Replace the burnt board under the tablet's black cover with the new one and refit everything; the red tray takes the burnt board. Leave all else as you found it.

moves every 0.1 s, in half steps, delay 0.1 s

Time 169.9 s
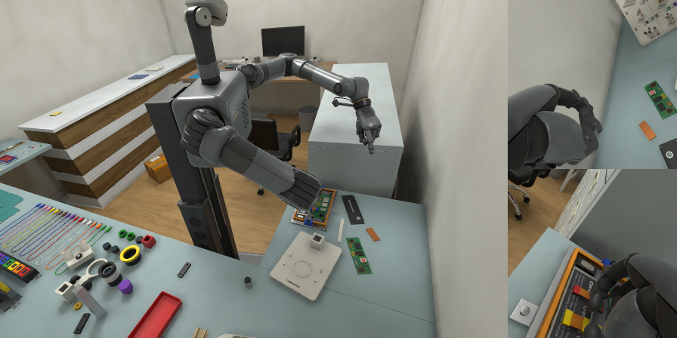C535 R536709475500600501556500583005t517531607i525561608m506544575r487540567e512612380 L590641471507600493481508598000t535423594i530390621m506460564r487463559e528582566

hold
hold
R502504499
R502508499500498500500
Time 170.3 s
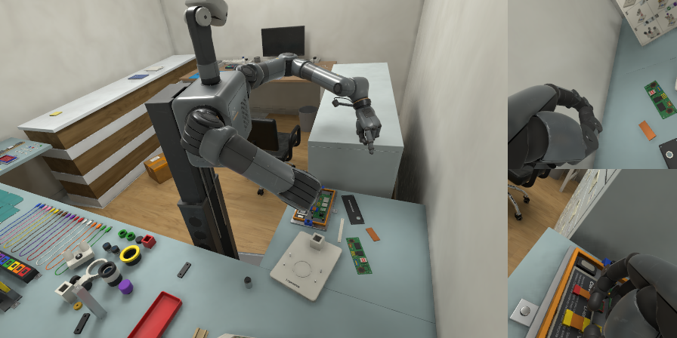C535 R536710475500600501556500583006t517531608i525561608m506544575r487540567e512612380 L590641471507600493481508598000t535423594i530390621m506460564r487463559e528582566

R502510499
R502510499500498500500
R500510500
R500508500
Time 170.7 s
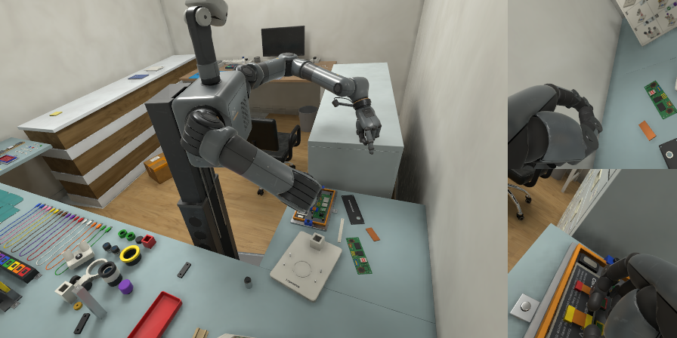C535 R537712475500600501555500584006t517531608i525561608m506544575r487540567e512613381 L590641471507600493481508598000t535423594i530390621m506460564r487463559e528582566

hold
hold
Rt500505500i500498501
Rt500507500i499496501
Ri499495500
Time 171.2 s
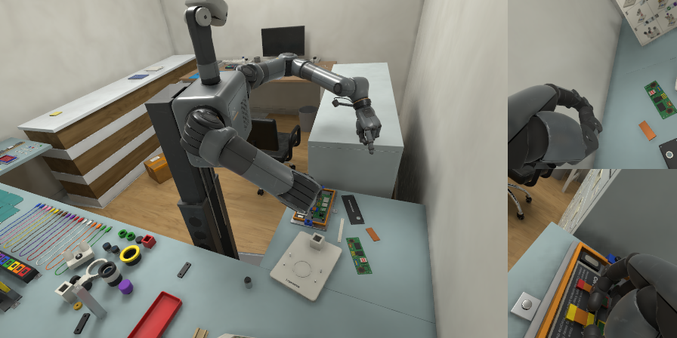C535 R537713475500600501555500584005t517531608i525561609m506544575r487540567e511614381 L590641471507600493481508598000t535423594i530390621m506460564r487463559e528582566

Rt500499500i500499500
Rt501503497i500495497m500500499r500500499
Rt502508495i500491494m500500497r500500497
Rt502512494i499489493
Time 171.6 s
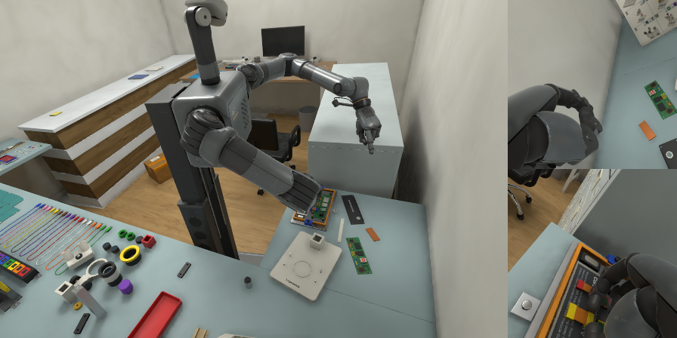C535 R537712475500600501555500584002t517533608i525559610m506544575r487540567e511614381 L590641471507600493481508598000t535423594i530390621m506460564r487463559e528582566

Rm500500497r500500497
Rm500500497r500500497
Rm500500497r500500497
Rm500500497r500500497
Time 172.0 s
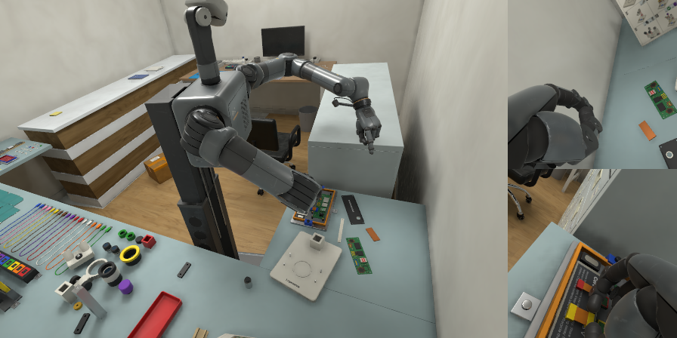C535 R537713475500600501555500584002t517533608i525559609m506544571r487540563e511614381 L590641471507600493481508598000t535423594i530390621m506460564r487463559e528582566

hold
Rm500500497r500500497
R500496500
R500490500
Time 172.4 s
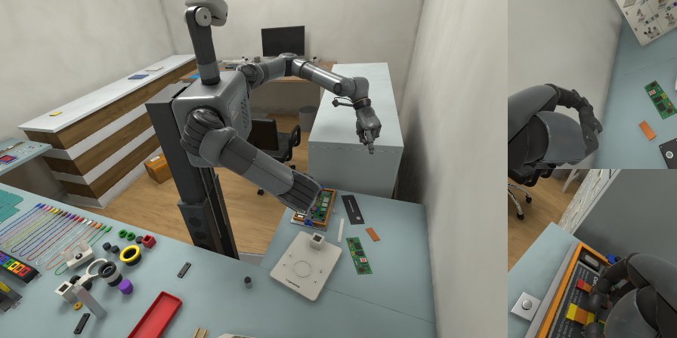C535 R537712475500600501555500584002t517533608i525559609m506544567r487540559e511614381 L590641471507600493481508598000t535423594i530390621m506460564r487463559e528582566

R504482498t503513494m500500497r500501499
R509480495
R525484488500502500500
R538492481500504500500m500501499r500501499
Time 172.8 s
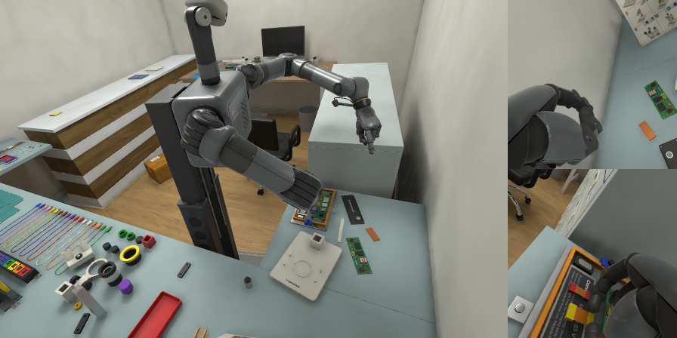C535 R538709474499600501555500584002t517533608i525559609m506544564r487541558e513611380 L590641471507600493481508598000t535423594i530390621m506460564r487463559e528582566

R538502481500504500500
R531508485500504500500
R517512493
R504514498e501502506
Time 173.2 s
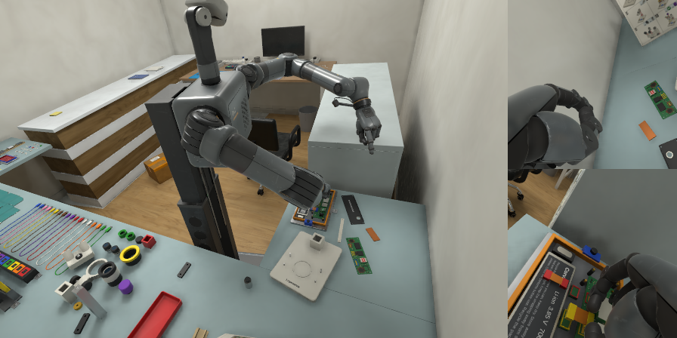C535 R546710471499600501558500582002t517533608i525559609m506545563r487542557e513610380 L590641471507600493481508598000t535423594i530390621m506460564r487463559e528582566

Re501502506
R500502500
hold
hold
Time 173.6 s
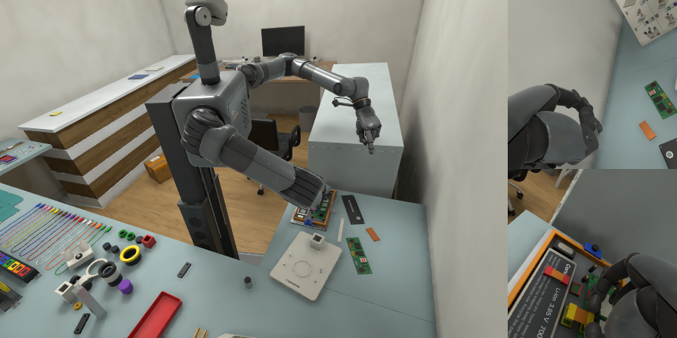C535 R546711471499600501558500582002t517533608i525559609m506545563r487542557e513610381 L590641471507600493481508598000t535423594i530390621m506460564r487463559e528582566

R502504499495500503500
R505506497491502505500
R504504500493502504500
hold
hold
